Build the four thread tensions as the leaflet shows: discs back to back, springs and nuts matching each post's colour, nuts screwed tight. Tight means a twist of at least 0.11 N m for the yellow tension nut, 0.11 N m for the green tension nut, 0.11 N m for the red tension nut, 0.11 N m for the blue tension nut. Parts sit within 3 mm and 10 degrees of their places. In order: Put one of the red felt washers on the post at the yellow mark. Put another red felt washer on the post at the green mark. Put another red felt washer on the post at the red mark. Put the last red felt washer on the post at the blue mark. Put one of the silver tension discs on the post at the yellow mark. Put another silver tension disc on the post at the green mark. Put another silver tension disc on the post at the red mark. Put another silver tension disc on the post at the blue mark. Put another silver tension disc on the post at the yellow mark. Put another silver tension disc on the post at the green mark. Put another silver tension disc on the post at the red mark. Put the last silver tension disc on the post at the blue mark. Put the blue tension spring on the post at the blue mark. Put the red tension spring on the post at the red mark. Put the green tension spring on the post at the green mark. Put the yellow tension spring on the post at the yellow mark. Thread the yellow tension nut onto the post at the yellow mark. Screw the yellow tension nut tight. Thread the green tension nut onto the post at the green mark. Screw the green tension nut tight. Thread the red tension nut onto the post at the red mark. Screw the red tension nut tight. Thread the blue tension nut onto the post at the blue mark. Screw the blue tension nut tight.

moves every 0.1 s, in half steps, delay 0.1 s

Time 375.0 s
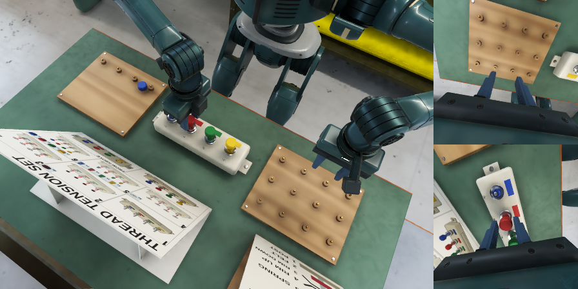C564 R483656344500600500542500591033e437588403 L560647309500600500414500552042e630596336

R500500500500390500500
R500500500500390500500
R500500500500390500500
R500500500500398500481
R501500502500436500500
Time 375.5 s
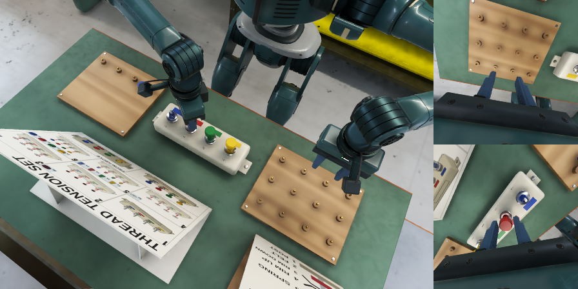C564 R483656344500600499456501590032e436590403 L560647309500600500414500552042e630596336

R500502500500486500500
R500502500500544500500
R500502500500588500500e506482501
R500502500500608500500
R500500500500610500500
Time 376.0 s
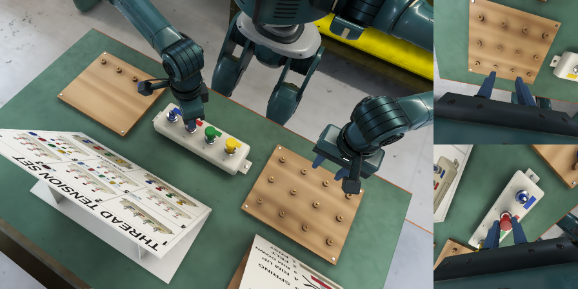C564 R483656344500600499478501598025e436590403 L560647309500600500414500552042e630596336

R500500500500610500500
R500500500500612500500
R500500500500612500500e508480501
R500500500500612500500
R500500500500612500500
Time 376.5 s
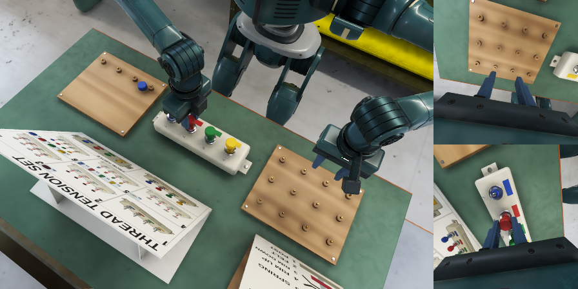C564 R483656344500600500571500571025e438586403 L560647309500600500414500552042e630597336

R500500500500610500500
R500500500500610500500e513476500
R500500500500610500500
R500500500500612500500
R500500500500612500500
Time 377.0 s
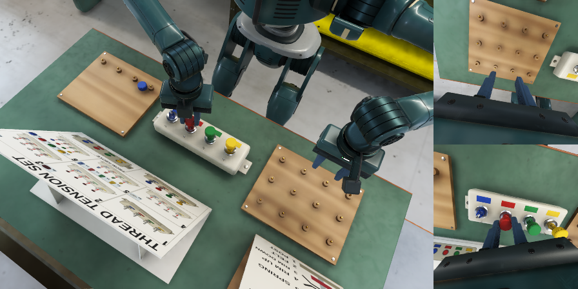C564 R483656344500600500598500478025e441580403 L560647309500600500414500552042e630597336

R500500500500610500500
R500500500500610500500e518472501
R500500500500602500500
R500500500500596500500
R500500500500592500500
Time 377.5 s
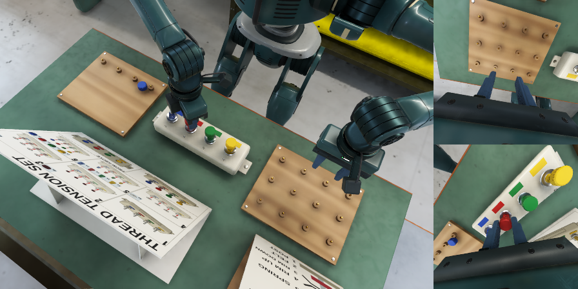C564 R483656344500600500530500405025e445573403 L560647309500600500414500552042e630597336

R500500500500586500500
R500500500500556500500
hold
hold
hold
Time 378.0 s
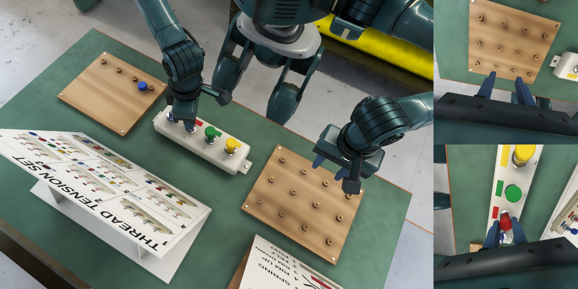C564 R483656344500600500490500401025e448571403 L560647309500600500414500552042e630597336

R500500500500502500512
hold
hold
hold
R500492500
R498478501
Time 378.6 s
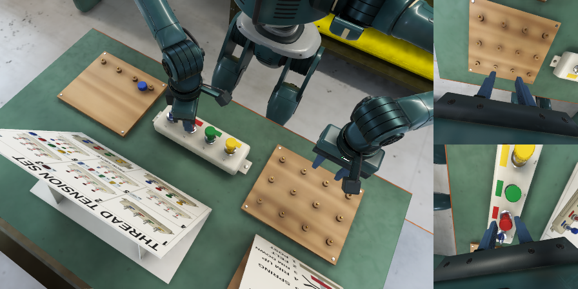C564 R483656344500600500489500401037e448571404 L560647309500600500414500552042e630597336

R490470507500478500500
R477470522500438500500
R462480536500410500500
R452492546500400500500
R448500551500398500500
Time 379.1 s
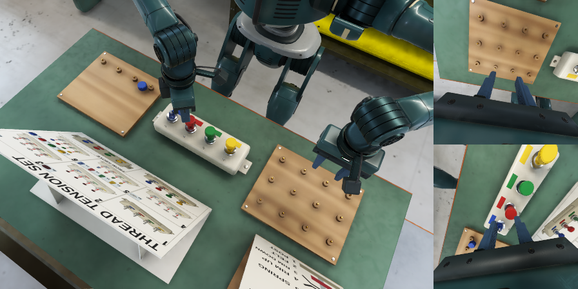C564 R477650350500600500535500406037e438571412 L560647309500600500414500552042e630597336

R447500552500398500500e445514554
R448500551500400500500
R448500551501400502500
R447504552501398502500
R447504552500398500500
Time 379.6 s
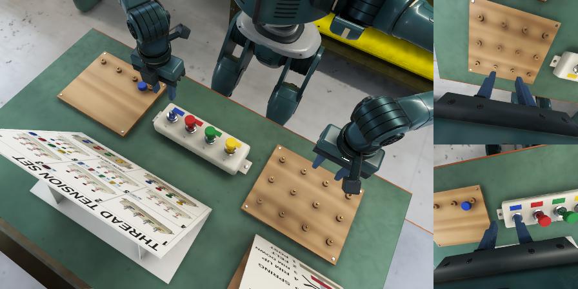C564 R463650363500600500596500471037e424576427 L560647309500600500414500552042e630596336

R448508551502400499500e462526563
R448512551502398499500e468526561
R450520547501398502500e472530559
R454532545500400500500e474536555
R462540539500400500500e480538543
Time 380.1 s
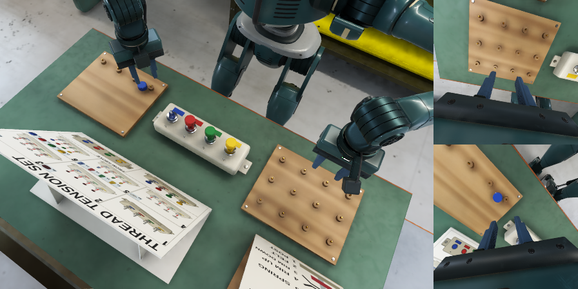C564 R451652375500600500586500551037e417582441 L560647309500600500414500552042e630597336

R473544528500400500500e486532528
R485544516501396502500e490528513
R492534506501398502500e494520502
R498524501500420500500e498514497
R500510500500460500500
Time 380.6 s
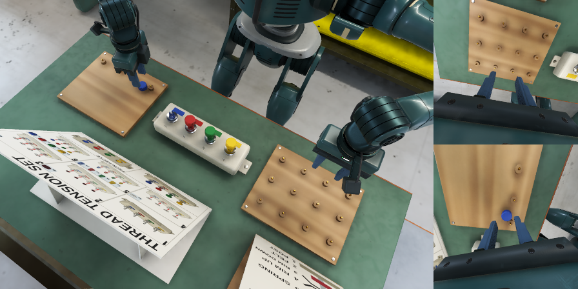C564 R445663381500600500511500599037e413591447 L560647309500600500414500552042e630596336

R500502500
hold
hold
R501516502
R500530503
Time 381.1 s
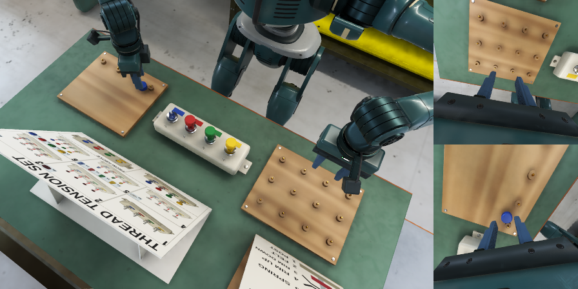C564 R445664381500600500493500600037e413592447 L560647309500600500414500552042e630596336

R500536503
R500532500
R501520502
hold
R500500500
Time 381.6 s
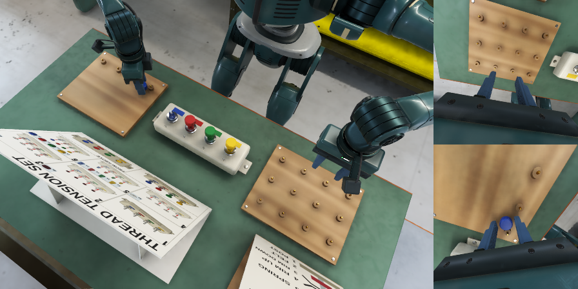C564 R445672382500600500493500600037e412594446 L560647309500600500414500552042e630596336

R500500500500500500480
hold
hold
hold
hold
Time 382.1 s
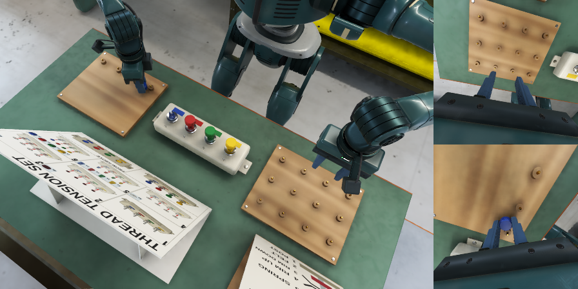C564 R445672382500600500493500600025e412594446 L560647309500600500414500552042e630596336

hold
R500476500500500500490
R502452496500496500500
R511428484500474500500
R522420473502448499500e513462478
R538430454502436499500
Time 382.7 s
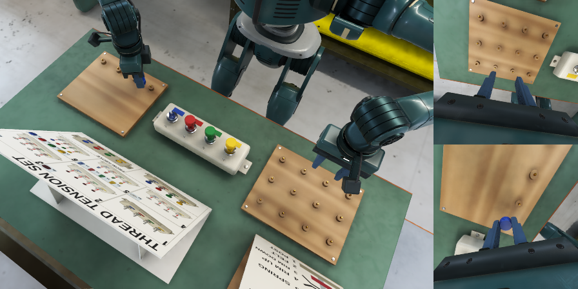C564 R445663381500600500486500599025e413591447 L560647309500600500414500552042e630596336

R552446436500434500500
R562470426500436500500
R565488424499436498500
R565498424499434498500
R560500427499438498500e543500420
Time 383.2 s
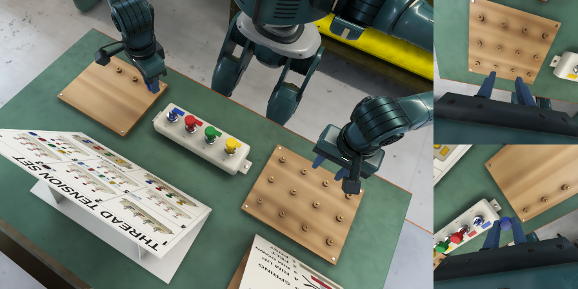C564 R461651363500600500429500570025e422586423 L560647309500600500414500552042e630596336

R548506444498462501500
R534512462498486501500
R516510481
hold
hold
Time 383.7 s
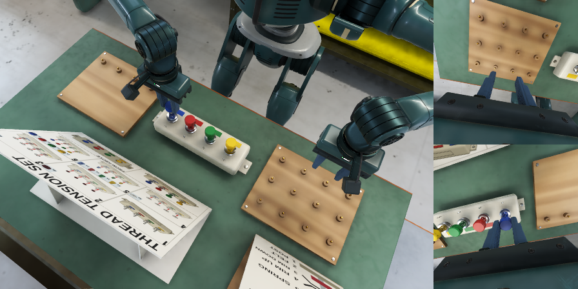C564 R470653352500600500415500552025e428586413 L560647309500600500414500552042e630597336

hold
R500504500
R499508498
R500512500
R500514500
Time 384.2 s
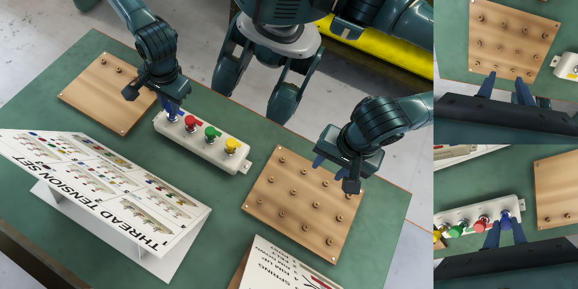C564 R470653352500600500415500552025e428587413 L560647309500600500414500552042e630597336

hold
R500504500
hold
hold
R500504500500544500500
R500504500500588500500
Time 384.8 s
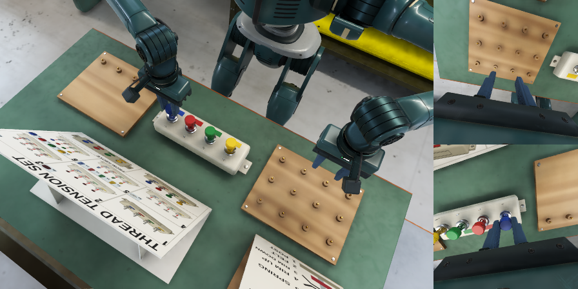C564 R470655352500600500421500561025e428587413 L560647309500600500414500552042e630597336

R500504500500610500500e506484501
R500504500500612500500
R500504500500614500500
R500504500500612500500e508478501
R500504500500612500500
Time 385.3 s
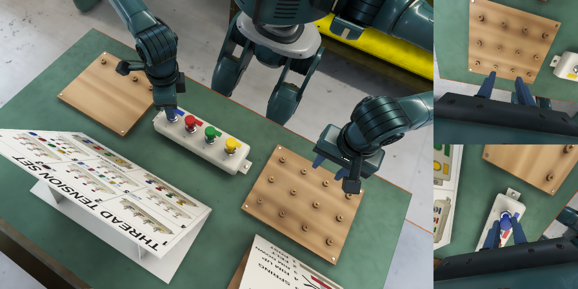C564 R470655352500600500499500600025e429584413 L560647309500600500414500552042e630597336

R500504500500612500500
R500504500500612500500
R500504500500612500500e513478498
R500504500500612500500
R500504500498614501500
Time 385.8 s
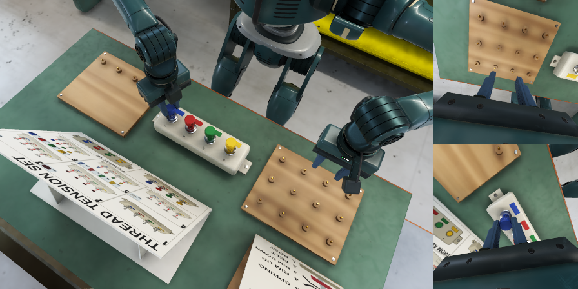C564 R470655352500600500589500546025e432577413 L560647309500600500414500552042e630596336

R499502498500614500500
R499502498500612500500e520474497
R499502498501612502500
R499502498500614500500
R499502498500612500500
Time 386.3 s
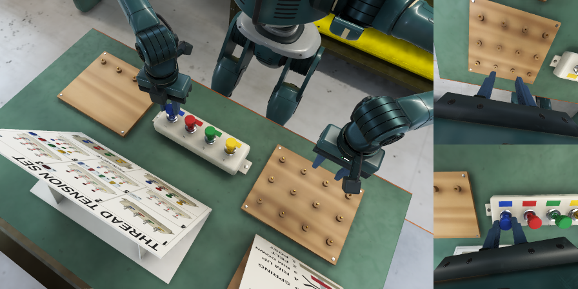C564 R470655352500600500586500448025e437571413 L560647309500600500414500552042e630597336

R499502498501612502500e512486496
R499502498500612500500
R499502498500612500500e504496499
R499502498501612502500e503500498
R499502498500610500500e499504498
